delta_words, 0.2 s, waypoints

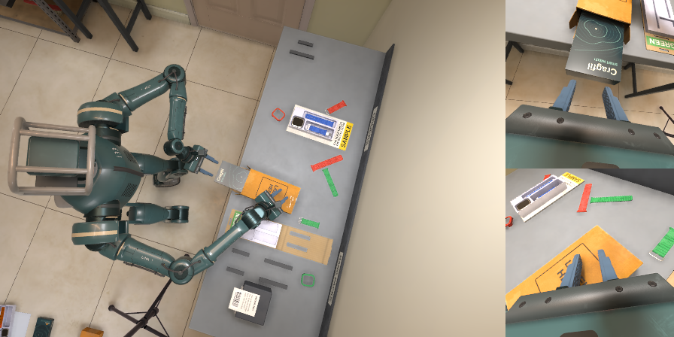R 124 1187 105, 62 62 48, 62 0 -79, 31. L -176 1219 228, 64 73 -26, -37 -1 -93, 50. Base. Camera 1243, 0 98 18, 100 0 0

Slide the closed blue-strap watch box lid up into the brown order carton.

R left 1 down 16 near 2 tipnear 1 tipleft 2 L right 31 down 2 near 13 tipnear 1 tipright 2 B500500500
